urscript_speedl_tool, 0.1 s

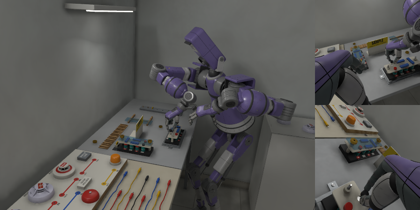R 116 674 1419, -3 100 -1, -96 -3 -27, 3, tips 15 35 124, 15 61 125, 7 45 64, -10 42 58. L 258 520 1204, 11 91 41, 97 0 -25, 96, tips 15 12 123, 21 -106 124, 4 -106 125, -13 -107 122. Base. Camera 1582, 2 35 94, 100 -5 0

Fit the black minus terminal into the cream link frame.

speedl(in_tool([-0.004, -0.006, 0.007, 0.00, 0.00, 0.00]), a=5) # right
rq_move(255) # right
set_thumb([0.000, 0.000, 0.000]) # right
set_index([0.000, 0.000, 0.000]) # right
set_middle([0.000, 0.000, 0.000]) # right
set_ring([0.000, 0.000, 0.000]) # right
speedl(in_tool([0.000, 0.000, 0.000, 0.00, 0.00, 0.00]), a=5) # left
rq_move(0) # left
set_thumb([0.000, 0.000, 0.000]) # left
set_index([0.000, 0.000, 0.000]) # left
set_middle([0.000, 0.000, 0.000]) # left
set_ring([0.000, 0.000, 0.000]) # left
set_base([0.000, 0.000, 0.00])
